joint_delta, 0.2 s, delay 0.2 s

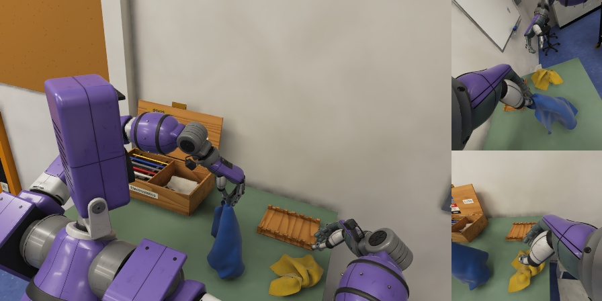R joints 137 101 -86 88 128 -72 7, 427 -461 196, 6 69 -72, 100 -8 0, 30, tips 15 25 124, 21 69 125, 4 69 125, -12 69 121. L joints 150 6 -88 91 103 -56 22, 433 -199 236, 2 -6 -100, -37 93 -6, 0, tips 15 -40 125, 21 -53 125, 4 -51 127, -12 -47 122. Torso joints 331. Base. Camera -280 -447 787, 83 32 -46, 39 -92 6

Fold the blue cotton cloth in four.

R497520508585485559584499t500500500i500500500m500500500 L550545519532466448632500t501488495i499506498m500505497r500500500 T499 B500500500
